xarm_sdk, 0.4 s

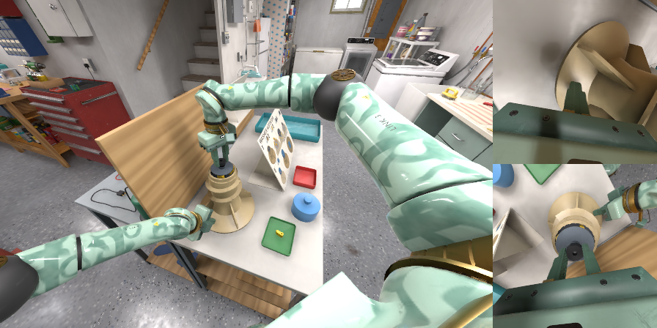R 549 -154 1093, 0 0 -100, -30 95 0, 29. L 492 -69 851, 32 -49 -81, 45 -67 59, 0. Base. Head -26 41. Camera 119 -38 1453, 68 -34 -65, -44 -90 0
right.set_servo_cartesian([548.5, -154.3, 1093.1, -179.8, 0.2, -162.4])
right.set_gripper_position(221)
left.set_servo_cartesian([492.1, -69.3, 850.9, 144.1, 0.1, 33.6])
left.set_gripper_position(0)
base.move(0.0, 0.0, 0.0)
head.move(-26.4, 40.8)

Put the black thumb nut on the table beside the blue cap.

right.set_servo_cartesian([548.3, -153.8, 1093.4, -179.7, -0.3, -113.4])
right.set_gripper_position(0)
left.set_servo_cartesian([491.6, -69.1, 848.7, 144.3, 0.1, 33.6])
left.set_gripper_position(5)
base.move(0.0, -0.1, 0.0)
